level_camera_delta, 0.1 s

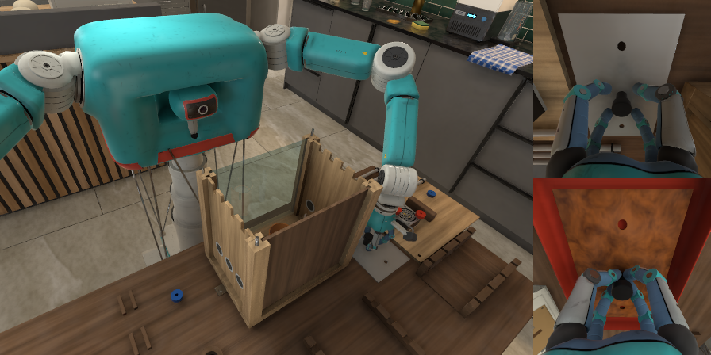R -324 651 67, 1 100 1, 17 -1 98, 11, tips 0 -11 122, 11 0 121, 0 14 122, -13 0 122. L 323 646 502, -1 100 0, -19 0 -98, 43, tips 0 28 123, 28 0 123, 0 -28 123, -28 0 123. Base. Camera 650, 5 66 75, 100 -7 0

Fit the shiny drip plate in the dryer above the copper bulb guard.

R500503501500500500489t500523483i471502478m499465470r534501472 L500507500500500500501t500500500i501500500m500500500r500500500 B500500500
